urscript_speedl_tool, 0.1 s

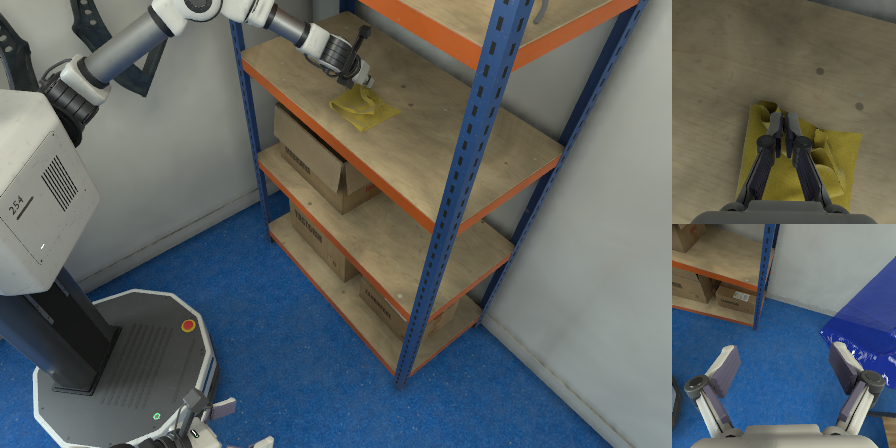R -134 830 243, 70 52 49, 69 -30 -66, 96. L 89 763 1118, 41 72 56, 81 0 -59, 4. Camera 1763, 1 78 63, 100 -1 0

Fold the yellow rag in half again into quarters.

speedl(in_tool([-0.004, 0.001, -0.004, 0.00, 0.00, 0.00]), a=5) # right
rq_move(0) # right
speedl(in_tool([-0.038, -0.007, 0.011, 0.46, 0.08, -0.44]), a=5) # left
rq_move(241) # left
